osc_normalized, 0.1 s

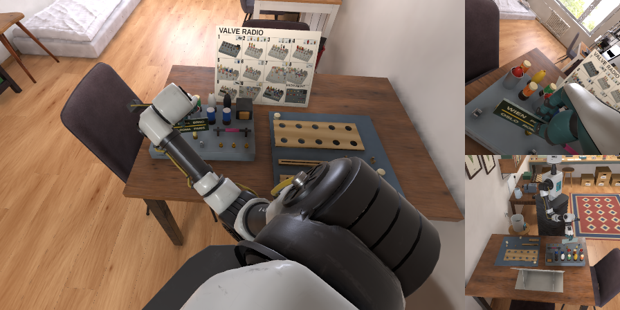R 514 -357 161, 7 -7 -99, 71 -70 10, 0, tips 15 38 124, 24 52 126, 6 54 125, -10 42 56, -22 42 50. Base. Head -49 53. Camera 55 -60 698, 37 -46 -81, -75 -66 2

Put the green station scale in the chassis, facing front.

[0.000, 0.000, 0.000, 0.000, 0.000, 0.000, 1.00, 0.000, 0.000, 0.000, 0.000, 0.000, 0.000, 0.000, 0.000, 0.000, 0.000, 0.000, 0.000, 0.000, 0.000, 0.000, 0.000, 0.000, 0.000, 0.000, 0.000]
